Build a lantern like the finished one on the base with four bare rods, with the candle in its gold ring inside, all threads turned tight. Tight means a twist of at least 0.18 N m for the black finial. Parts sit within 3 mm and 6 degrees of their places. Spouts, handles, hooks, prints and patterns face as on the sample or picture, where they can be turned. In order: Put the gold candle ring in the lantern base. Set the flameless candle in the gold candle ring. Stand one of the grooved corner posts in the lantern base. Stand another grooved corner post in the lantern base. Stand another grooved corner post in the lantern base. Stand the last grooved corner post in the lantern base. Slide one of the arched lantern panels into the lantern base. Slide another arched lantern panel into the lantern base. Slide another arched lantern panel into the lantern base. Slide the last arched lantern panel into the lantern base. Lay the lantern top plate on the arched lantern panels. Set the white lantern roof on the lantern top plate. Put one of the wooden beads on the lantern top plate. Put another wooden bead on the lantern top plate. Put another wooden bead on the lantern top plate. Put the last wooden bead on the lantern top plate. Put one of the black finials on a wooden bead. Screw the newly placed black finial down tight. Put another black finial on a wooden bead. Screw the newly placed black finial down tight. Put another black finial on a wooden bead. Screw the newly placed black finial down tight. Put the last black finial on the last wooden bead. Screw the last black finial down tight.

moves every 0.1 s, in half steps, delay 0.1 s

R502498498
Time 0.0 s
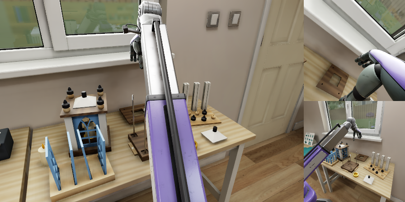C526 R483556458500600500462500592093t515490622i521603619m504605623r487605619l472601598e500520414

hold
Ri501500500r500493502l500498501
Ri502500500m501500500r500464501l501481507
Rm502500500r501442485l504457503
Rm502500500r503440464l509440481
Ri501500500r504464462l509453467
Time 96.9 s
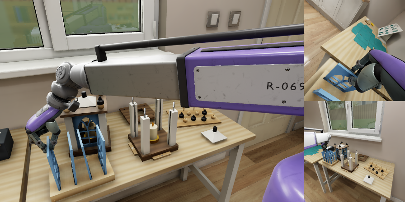C526 R421596366504600501410504456000t515540622i524555621m504555622r492528570l484529562e465541370

R502438498
R502420500
R506398502
R512386506
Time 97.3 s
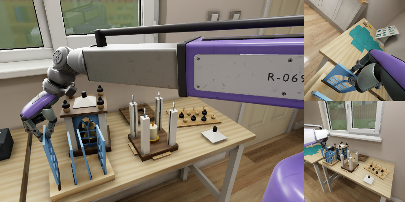C526 R422581366504600501410504456000t515540622i524555621m504555622r492528570l484529562e465528369

R522380508
R530384514
R542392524
R554398534500502500500
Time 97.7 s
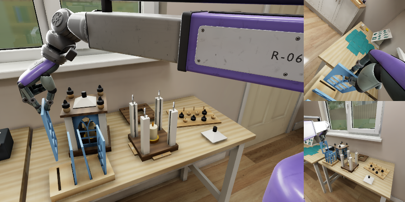C526 R426561369503600501410504456000t515540622i524555621m504555622r492528570l484529562e469513371

R568414548500510500500
R576430558500520500500
R584446568498536500500
R586454574500548500500
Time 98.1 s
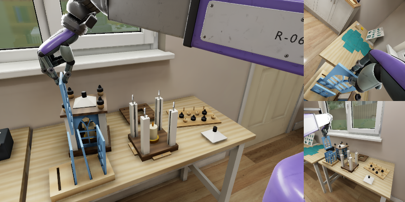C526 R441544380503600501405503468000t515540622i524555621m504555622r492528570l484529562e485496378

R586466578500558500500
R582474578500564502500
R580480576500566502500
R578484574502566500500
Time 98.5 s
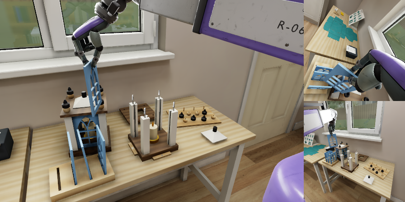C526 R455539394502600499400502504000t515540622i524555621m504555622r492528570l484529562e499493381

R576488574502566500500
R574490576502566500500
R576492576502566502500
R576494578502566502500
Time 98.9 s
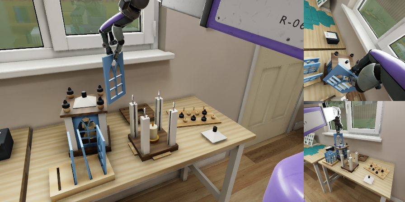C526 R472537411501600498414501552000t515540622i524555621m504555622r492528570l484529562e515491383

R578496580502564500500
R580500584502562500500
R580504584502556500500
R572510576502548500500
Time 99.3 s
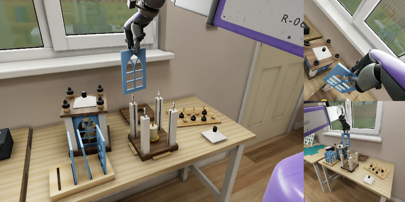C526 R487537427499600498443501582000t515540622i524555621m504555622r492528570l484529562e522491388

R552518554502532498500
R530526530502518498500
R512520510
hold
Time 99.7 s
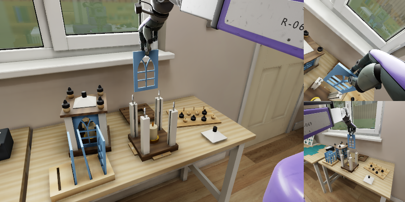C526 R494541434499600499456501590000t515540622i524555621m504555622r492528570l484529562e525495392

hold
R502498500
hold
R502504500
R502514500500496502500
R502526500
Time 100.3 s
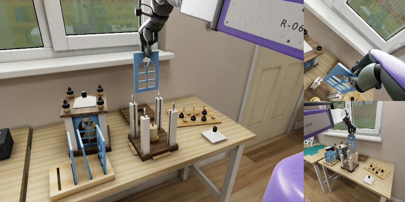C526 R494541435499600499456500590000t515540622i524555621m504555622r492528570l484529562e525495392

R504536500
R504540498
R504534498
R502522498
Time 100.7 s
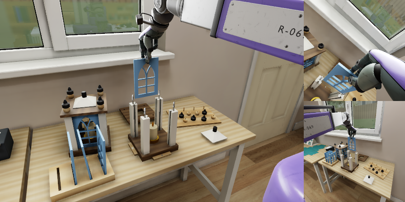C526 R494548435499600499455500589000t515540622i524555621m504555622r492528570l484529562e526501392

R502508500
hold
hold
hold
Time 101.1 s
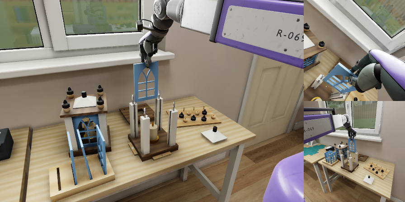C526 R494551435499600499455500589000t515540622i524555621m504555622r492528570l484529562e526504392

R502504498
R502508498
R502512498
R504510500
R504506500
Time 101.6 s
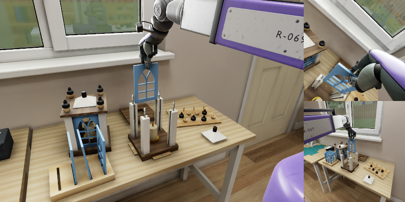C526 R494553434499600499455500589000t515540622i524555621m504555622r492528570l484529562e526506392

hold
hold
hold
R502512498
R502530498
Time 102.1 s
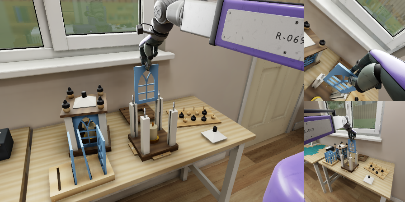C526 R494554434499600499455500589000t515540622i524555621m504555622r492528570l484529562e526506392

R502552500
R502570500
R502586500
R504596498
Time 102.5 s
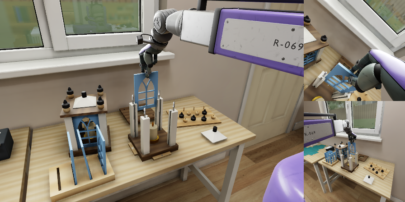C526 R494566435499600499455500589000t515540622i524555621m504555622r492528570l484529562e526517392

R504596498
R502588500
R502568500
R502548500
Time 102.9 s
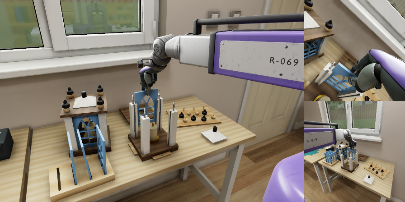C526 R494583434499600499455500589000t515540622i524555621m504555622r492528570l484529562e526529392

R502530500
R502520498
R502516498
R502512500
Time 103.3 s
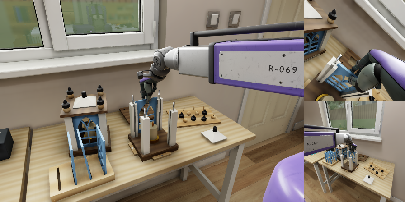C526 R494591434499600499455500589000t515540622i524555621m504555622r492528570l484529562e526537392

R502508500
hold
hold
hold
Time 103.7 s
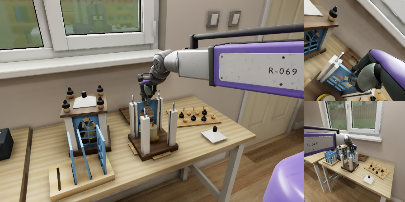C526 R494593434499600499455500589000t515540622i524555621m504555622r492528570l484529562e526538392

R502498500t503518492i498491497m501490495r500500498l500500502
Rt501506498i499497499m500497499r500500499l500500501
Rt500499500i500501500m500501500r499500500l501500500
R502496498r499500500l501500500
Rr500500499
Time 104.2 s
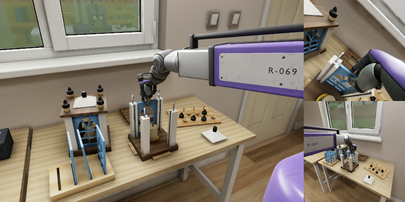C526 R494593434499600499455500589004t515538622i524557622m504556623r492528571l484529562e526538392

R502494500t500500499i500501500m500501499r500500499
R504484500t500498500i500503501m499503500
R502468498t500493500i500507502m500507500r500501502l500501502
R496448494500510500500t500492500i500507501m501508500r500502504l499502505
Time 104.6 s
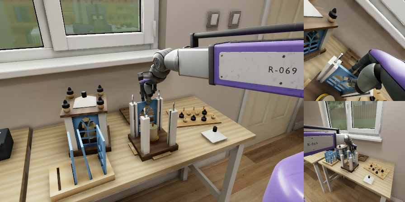C526 R494590434499600499455500589011t515535622i524561623m503560623r492529571l483529562e526535392

R486432488500522500500m502505500r499502505
R472434478500540500500t500498500i499502500m502502500l500501503
R458440468500554500500r499501503l500501503
R450452462498562498500m501501500
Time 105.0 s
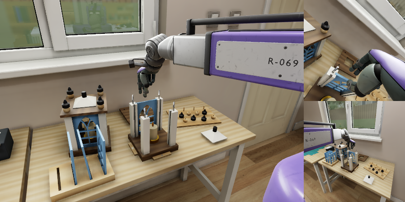C526 R489578430498600499477500597021t515530622i524565623m506565623r491531576l482530567e516525386

R448460460498562498500l500501502
R446468458498560498500l500501502
R446478458500554500500
R456494466498542500500l500501502
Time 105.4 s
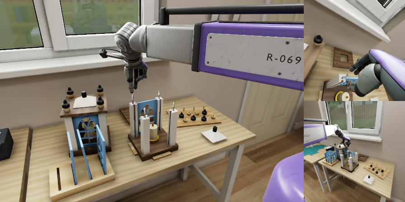C526 R478571422499600499518501598021t515530622i523565623m506566623r491531578l482531569e497520379

R472510476498528500500
R486512488498514500500
hold
hold
